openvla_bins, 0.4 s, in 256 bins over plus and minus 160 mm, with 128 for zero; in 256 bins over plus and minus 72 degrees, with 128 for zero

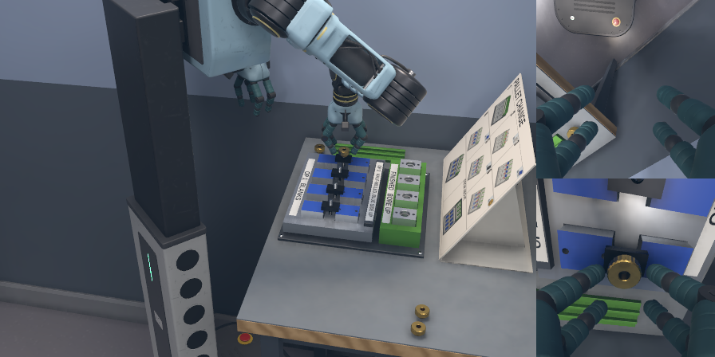R 189 -84 1708, 4 77 64, -100 -2 8, 34, tips 19 -25 131, 19 25 131, -19 24 131, -19 -25 131. L -35 -195 1794, 3 84 55, -58 -43 69, 52, tips 19 34 131, 19 -34 131, -19 -34 131, -19 34 131. Base. Camera 922, -3 -84 -55

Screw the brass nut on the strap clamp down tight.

118 132 123 127 56 82 77 128 128 128 128 128 128 128 128 128 128 128 128 128 128 128 128 128 128 118 128 128 128 128 128 128 128 128 128 128 128 128 128 128 128
